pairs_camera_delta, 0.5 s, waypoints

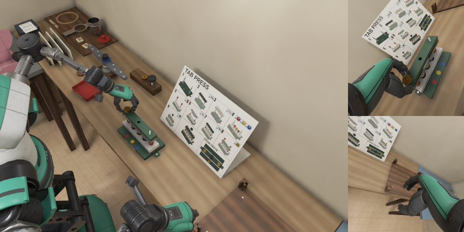R 8 306 795, 0 65 76, 91 -31 26, 50, tips 15 14 124, 24 79 126, 7 79 126, -10 40 66, -21 39 59. L -210 -30 1232, -1 65 76, -99 11 -10, 36, tips 15 -21 125, 24 -72 125, 6 -72 125, -10 -40 65, -21 -39 59. Base. Camera 1064, 0 -64 -77

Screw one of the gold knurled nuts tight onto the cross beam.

R: position x=+0 y=+0 z=+1 rotation rx=+0.1 ry=-0.1 rz=-0.2 grip=+1 thumb thumb_x=+0 thumb_y=+0 thumb_z=+0 index index_x=+0 index_y=+0 index_z=+0 middle middle_x=+0 middle_y=+0 middle_z=+0 ring ring_x=+0 ring_y=+0 ring_z=+0 little little_x=+0 little_y=+0 little_z=+0 | L: position x=+2 y=-2 z=+0 rotation rx=+0.8 ry=-40.9 rz=-48.6 grip=-16 thumb thumb_x=+0 thumb_y=-9 thumb_z=+0 index index_x=+0 index_y=+10 index_z=+0 middle middle_x=+0 middle_y=+7 middle_z=+0 ring ring_x=+0 ring_y=+0 ring_z=+1 little little_x=+0 little_y=-1 little_z=-1 | base forward=+0 left=+0 turn_left=+0.0
